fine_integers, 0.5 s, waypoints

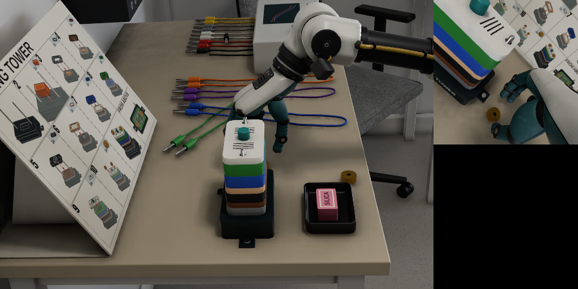R 541 -408 896, 0 0 -100, 100 9 0, 43, tips 15 18 125, 23 76 125, 6 76 125, -10 40 66, -22 39 60. Base. Camera 599 524 1441, 1 -87 -50, -100 3 -8
54070,-40848,89627,-21199,-23122,-31,4251,1509,1815,12456,2335,7570,12494,617,7562,12535,-977,4024,6601,-2150,3907,5969,0,0,0

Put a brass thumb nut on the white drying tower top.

53987,-40805,86537,-21194,-23114,-43,4237,1506,1822,12477,2332,7577,12492,616,7524,12463,-978,4028,6615,-2086,3892,5925,-7,5,1
